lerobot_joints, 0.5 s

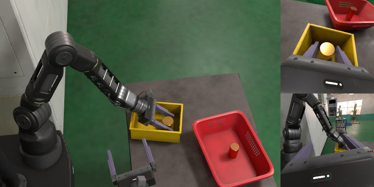R joints -108 -53 -95 119 17 56 75, 397 -15 269, -16 98 -7, 97 17 15, 110. L joints -26 26 -42 132 143 30 15, 581 224 37, 76 -17 -63, -22 -98 0, 63. Torso joints 582. Camera 411 -655 1356, 4 62 -78, 99 -10 -3
{"right_j1.pos": -107.6, "right_j2.pos": -52.9, "right_j3.pos": -95.3, "right_j4.pos": 119.2, "right_j5.pos": 16.5, "right_j6.pos": 56.1, "right_j7.pos": 74.5, "right_grip.pos": 100, "left_j1.pos": -25.6, "left_j2.pos": 26.0, "left_j3.pos": -41.8, "left_j4.pos": 131.9, "left_j5.pos": 142.6, "left_j6.pos": 29.6, "left_j7.pos": 15.3, "left_grip.pos": 57, "t1.pos": 581.7}

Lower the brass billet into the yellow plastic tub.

{"right_j1.pos": -107.5, "right_j2.pos": -52.8, "right_j3.pos": -95.3, "right_j4.pos": 119.2, "right_j5.pos": 16.5, "right_j6.pos": 56.1, "right_j7.pos": 74.5, "right_grip.pos": 100, "left_j1.pos": -31.3, "left_j2.pos": 11.2, "left_j3.pos": -42.6, "left_j4.pos": 132.6, "left_j5.pos": 139.0, "left_j6.pos": 14.8, "left_j7.pos": 15.5, "left_grip.pos": 93, "t1.pos": 581.7}
